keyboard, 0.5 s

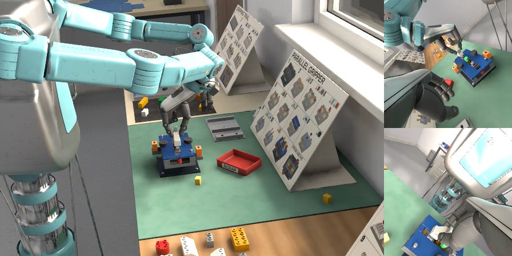R -89 646 1358, -2 100 -2, -99 -3 -13, 4, tips 15 32 124, 16 57 125, 6 45 63. L 2 641 1532, 0 100 0, -15 0 99, 20, tips 15 -29 124, 24 -64 126, 6 -65 125. Base. Camera 773, -3 42 91, 100 6 0

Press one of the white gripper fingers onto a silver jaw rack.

R> f10 w1 x4
